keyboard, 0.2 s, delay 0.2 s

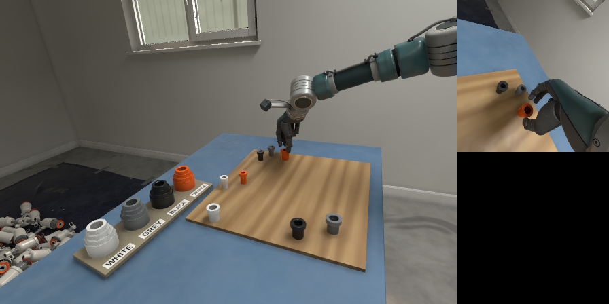R 165 345 813, 0 100 0, -12 0 99, 41, tips 15 19 125, 24 74 125, 6 75 125, -10 40 66, -22 39 59. Base. Camera 406, -3 40 92, 100 9 0

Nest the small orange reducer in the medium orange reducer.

> d1 f2 x30 thumb 0 5 0 index 0 -5 0 middle 0 -5 0
